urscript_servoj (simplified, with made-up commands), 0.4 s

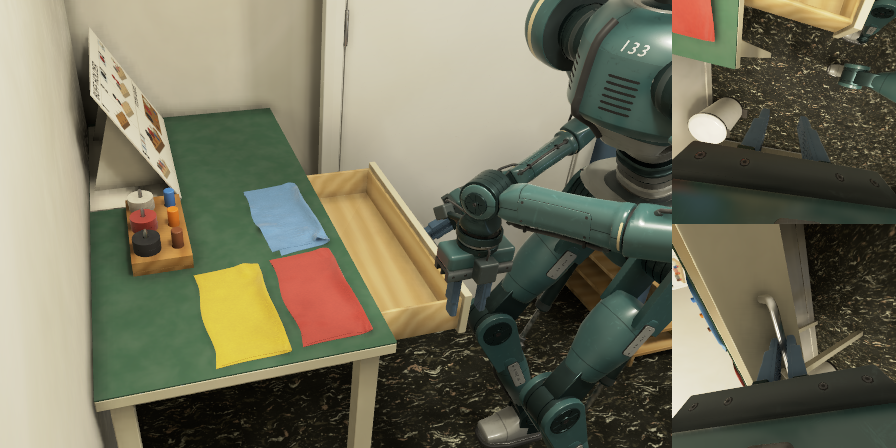R joints -41 9 -10 110 -51 -15 -33, 309 -215 696, 86 0 -50, -50 0 -86, 10. L joints 78 48 -92 103 -100 82 -34, 451 210 871, 0 0 -100, -100 0 0, 40. Torso joints 399. Base. Camera 936 942 1583, -27 -79 -55, -95 31 4
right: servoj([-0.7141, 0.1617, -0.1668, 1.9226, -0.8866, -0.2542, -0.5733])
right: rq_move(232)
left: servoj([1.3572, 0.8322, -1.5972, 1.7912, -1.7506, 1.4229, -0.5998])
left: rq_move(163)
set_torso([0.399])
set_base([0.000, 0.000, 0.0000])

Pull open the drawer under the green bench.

right: servoj([-0.7280, 0.1527, -0.1629, 1.9258, -0.8950, -0.2466, -0.5722])
right: rq_move(241)
left: servoj([1.3575, 0.8331, -1.5970, 1.7926, -1.7507, 1.4230, -0.5992])
